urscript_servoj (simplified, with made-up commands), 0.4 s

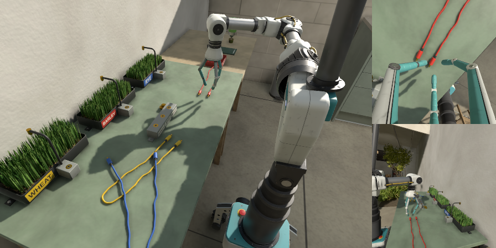R joints 131 87 -120 113 -87 94 23, 404 -407 67, 0 0 -100, -100 -5 0, 46, tips 0 -28 200, 26 15 200, -26 15 200. Torso joints 272. Base. Camera 175 612 666, 26 -72 -65, -94 -35 2
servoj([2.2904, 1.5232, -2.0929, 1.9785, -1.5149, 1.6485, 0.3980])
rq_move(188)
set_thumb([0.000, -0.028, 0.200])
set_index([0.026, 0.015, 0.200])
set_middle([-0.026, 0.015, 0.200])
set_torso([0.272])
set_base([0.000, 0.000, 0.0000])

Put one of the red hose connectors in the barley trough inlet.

servoj([2.2659, 1.5278, -2.1028, 1.9831, -1.5318, 1.6167, 0.3978])
rq_move(209)
set_thumb([0.000, -0.022, 0.200])
set_index([0.018, 0.011, 0.200])
set_middle([-0.019, 0.011, 0.200])
